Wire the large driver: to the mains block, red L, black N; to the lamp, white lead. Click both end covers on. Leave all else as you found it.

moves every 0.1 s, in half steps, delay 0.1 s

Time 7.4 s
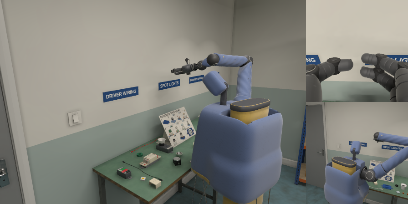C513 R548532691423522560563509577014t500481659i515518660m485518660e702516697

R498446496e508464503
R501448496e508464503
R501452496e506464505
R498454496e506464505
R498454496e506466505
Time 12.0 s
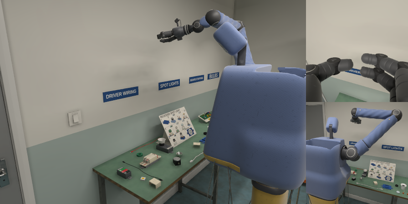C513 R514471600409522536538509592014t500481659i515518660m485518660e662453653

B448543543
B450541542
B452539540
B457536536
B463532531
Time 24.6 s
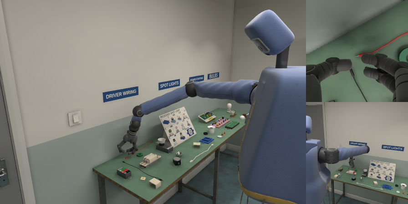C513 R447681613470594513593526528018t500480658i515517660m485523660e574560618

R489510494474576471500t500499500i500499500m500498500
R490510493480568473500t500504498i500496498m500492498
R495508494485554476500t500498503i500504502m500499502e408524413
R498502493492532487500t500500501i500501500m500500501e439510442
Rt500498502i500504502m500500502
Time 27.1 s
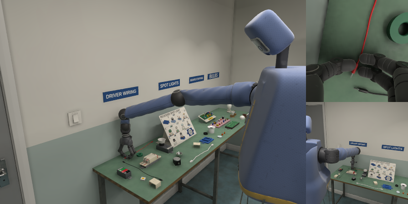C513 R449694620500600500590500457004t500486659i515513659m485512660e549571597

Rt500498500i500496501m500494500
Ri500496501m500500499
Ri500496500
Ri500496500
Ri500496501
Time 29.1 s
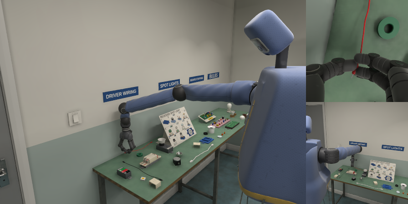C513 R450682619500600500590500457000t500489658i515504659m485509660e552562602

hold
R501492496
R501464496e489478494
R501430496e493448500
R501402496t500504498m500496498e493430502
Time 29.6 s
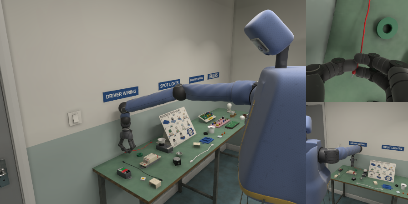C513 R450680618500600500590500457000t500489659i515503659m485509660e553560602

R500392490t500503498
R498388486t500504498i500499499e490416490
R495390484t500505497i500498499m500495498e486410482
R493388482e487412478
R496394482t500506496i500497498m500494497e491430478
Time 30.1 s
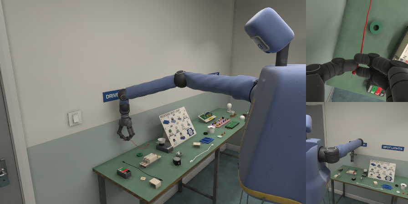C513 R449652616499600501590501457000t500489659i515503659m485509660e554536604

R495384484t500507496i500497498m500493497e488428476
R498388483500498500500t500506497e489426474
R501390486506488505500t500504498i500499500m500495498e511426488
R504390491512474511500t500502498i500500501m500496498e535428506
R509390492516466515500e551432516
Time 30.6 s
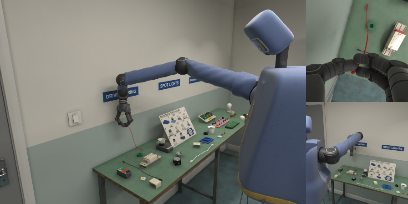C513 R448623613498600502592503460000t500489659i515502658m485508660e557514601

R510388493518464516500e558432516
R509390492517462518500t500503498
R506390489517462518500
R511404476520462517500e560464523
R515426456525460516500
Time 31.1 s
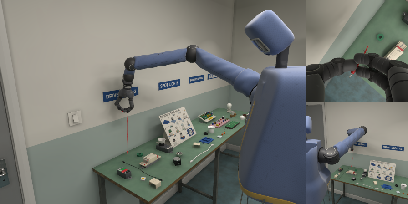C513 R449595612479597514597522495000t500489659i515503659m485508660e575494607

R517480438528460516500
R514536425529462514500
R509578434530464513500
R504596445530466513500
R502600451529468512500e484540511
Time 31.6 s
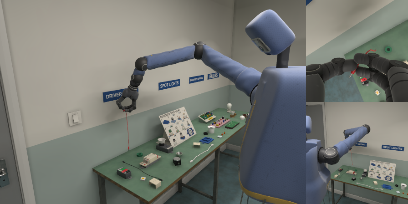C513 R452594597459587527588531536000t500489659i515503659m485508660e585492612

R502598451530468510500e474544505
R501596446533470510500e466574512
R500596443536472509500e455582506
R499596442537472508500
R499594442540474507500
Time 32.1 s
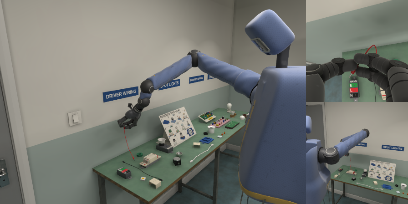C513 R451620584442573537571522567000t500489659i515503659m485508660e576506613

R497594440540476507500
R497594440538476506500e420558457
R499594442541478506500e414560445
R500594443541480506500e408570436
R502594444541480506500e416588442
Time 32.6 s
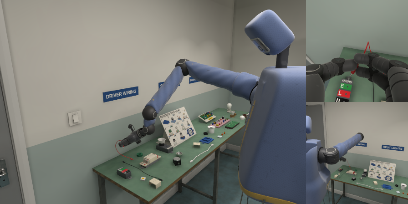C513 R450646570429554545552497585000t500489659i515503659m485508660e555520601

R504594448542482504500e442610457
R512582467535486504500e460596473
R519566484525490504500e465554466
R515536494513494502500
R505508494
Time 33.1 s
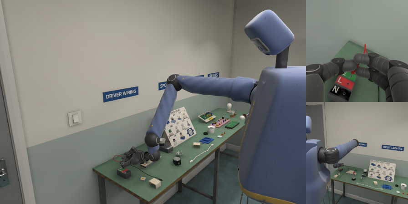C513 R452669560421536549540471587000t500489659i515503659m485508660e541544591

hold
R502498497500500500500
hold
R500498497501500498500
R497506498509496494500
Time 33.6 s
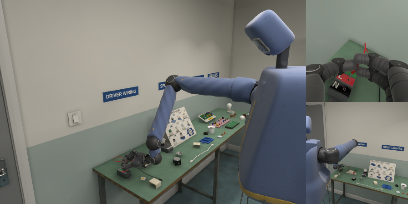C513 R453670560420534549539469587000t500489659i515503659m485508660e540544589

R495518496516494492500
R491522496517494490500
R494522498514494491500
R497514500509496494500
R499508502
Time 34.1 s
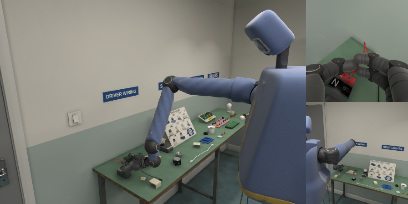C513 R451675560420534549534458584000t500489659i515503659m485508660e534545582

R500506503
R500506503
R501504498
R505500494
R509498492
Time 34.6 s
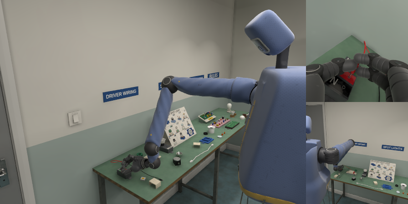C513 R450678561420534549532455583000t500489659i515503659m485508660e533545580

R510500493
R512500491t500504498i500499499
R510500490
R510502490i500498499m500495498
R510502490t500505497
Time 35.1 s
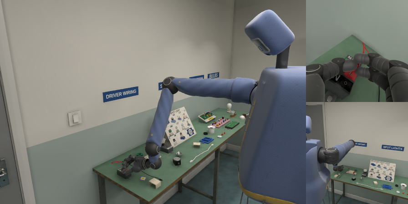C513 R452678560420534549532455583000t500489659i515503659m485508660e534547582

Ri500498499m500494497
Rt500506497i500497499m500493497
Rt500506496i500497498m500493496
Rt500507496m500492496
hold
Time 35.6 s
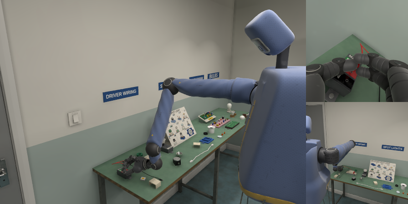C513 R453678559420534549532455583000t500490659i515502659m485509661e534548583

hold
R504502495
R504506495t500509494i500495497m500490495
R504508495
R504510495t500509494i500494497
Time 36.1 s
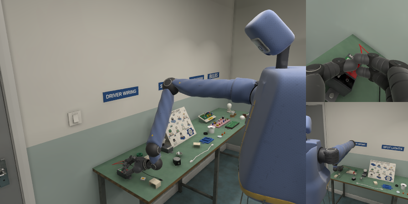C513 R453678559420534549532455583000t500490659i515502659m485509661e534548583

R504506495t500510493m500489494
Ri500494497
hold
Rt500511492i500493496m500487493
Ri500494496
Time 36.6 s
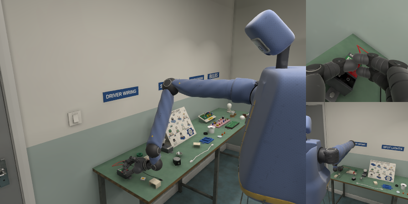C513 R453679559420534549532455583000t500490659i515501659m485509661e534549582

Rt500506494i500499498m500493495
R504500495t500497498i500510501m500502498
R504498495t500490499i500516501m500509499
R505496494t500489500i500517502m500510500
R504490495i500515502m500509500
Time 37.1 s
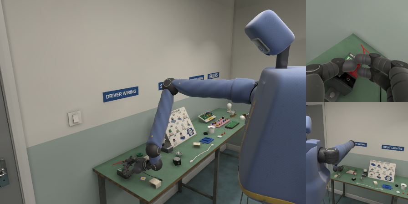C513 R453680559420534549532455583000t500487658i515508658m485512660e534549582

R501484498t500497500i500511501m500504500
R500468497i500504500m500501500
R498456493t500501500i500498500m500499500
R484468485
R473492480i500497500
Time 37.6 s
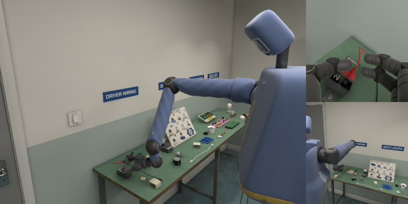C513 R453674558420534549532455584018t500480658i515522660m485519660e536547585

R479510482
R494518491i500499500
R502514497
R502512497
R504512495
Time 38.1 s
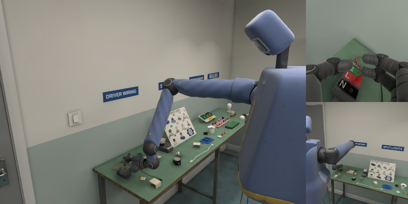C513 R449675556420534549532455583016t500480658i515519660m485520661e534549582

R504512495m500497499
R502514497
R502516497m500494498
hold
Rm500490497
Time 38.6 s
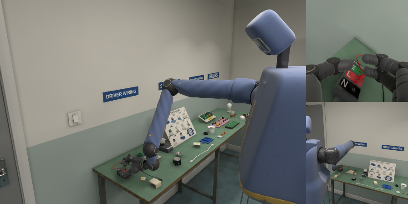C513 R449677555420534549532454583019t500480658i515519660m485525661e533550581

Rm500489497
Rm500488497
Rm500487496
R505512496m500486496
Rm500485496
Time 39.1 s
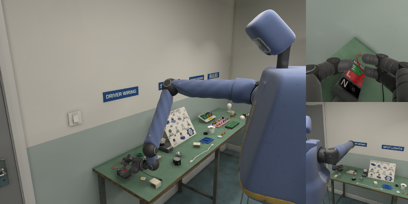C513 R449677556420534549531454583018t500480658i515519660m485524661e533550581

Rm500486496
Rm500486496
Rm500488496
hold
hold
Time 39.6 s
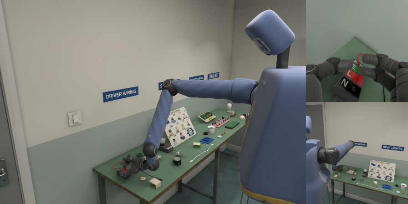C513 R449678556420534549531454583016t500480658i515519660m485519660e533550580

hold
Rm500489495
hold
hold
hold
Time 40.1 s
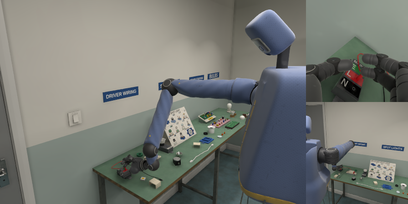C513 R449678556420534549531454583015t500481658i515519660m485518660e533549580

hold
R506480499494502501500i500499500m500494497e512486517
R506454505486506502500
R506440512460514503500
R504440518437522500500m500502501
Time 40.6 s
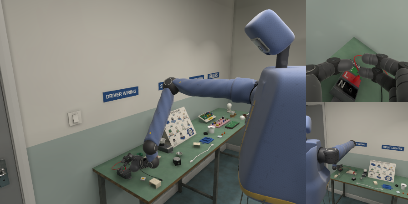C513 R449674556421537549533458584013t500481658i515518660m485513658e536547585

R505450524426528502500m500504502
R504464531424532501500m500505502
R504478541424536501500e598496583
R503488550425540504500e600512577
R505494556427550510500e594532568
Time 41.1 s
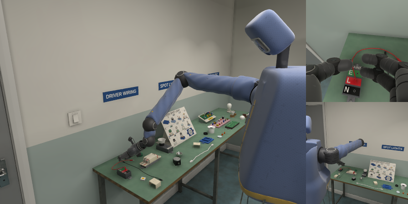C513 R451664564433564537557513581014t500481658i515518660m485517659e559539608

R509494562431560516500e582540557
R510496563436566519500
R509494564440570520500
R512498564440574520500
R509496564443576520500e548540526
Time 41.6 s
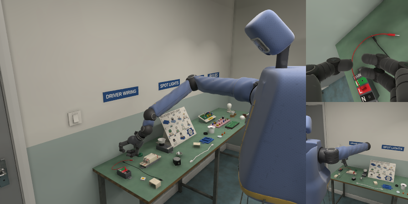C513 R453664581440575528580557517015t500481658i515518660m485518660e579549622

R510496563446576519500e540534517
R507498560448576516500e529534512
R507508550450576507500e507538500
R504518541452574501500e487534490
R502532527456572492500e460530477
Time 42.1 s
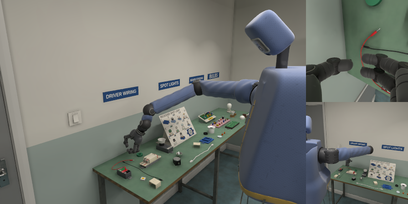C513 R455665598449582527553554435015t500481658i515518660m485518660e588558626

R500538520460570483500e440530467
R496540515464568478500e421528456
R498542513466570475500
R499540514466570475500
R499540514466566475500
